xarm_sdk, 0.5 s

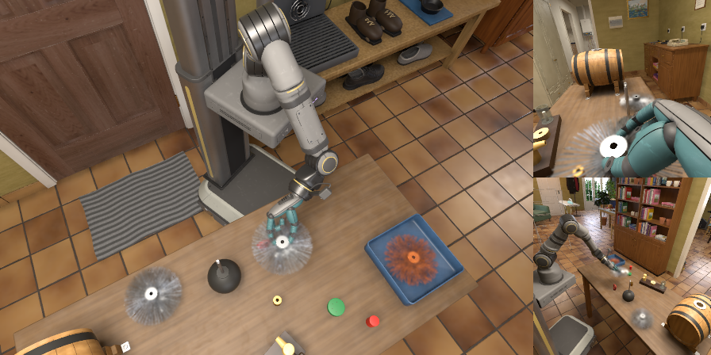R 384 -341 161, 53 -57 -63, -73 -68 0, 15, tips 12 21 105, 13 59 105, 5 37 53. Base. Camera 517 -577 956, -30 38 -87, 79 61 0
arm.set_servo_cartesian([384.0, -341.0, 161.0, -179.7, -51.0, -47.4])
arm.set_gripper_position(156)
arm.move_thumb(12.0, 20.7, 104.5)
arm.move_index(13.3, 58.9, 105.3)
arm.move_middle(5.2, 37.3, 53.1)
base.move(0.0, 0.0, 0.0)

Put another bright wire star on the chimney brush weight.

arm.set_servo_cartesian([319.2, -439.5, 231.2, -180.3, -50.7, -60.1])
arm.set_gripper_position(3)
arm.move_thumb(13.8, 33.9, 101.6)
arm.move_index(14.8, 45.4, 102.0)
arm.move_middle(5.3, 37.4, 53.1)
base.move(-0.1, -0.1, 0.0)
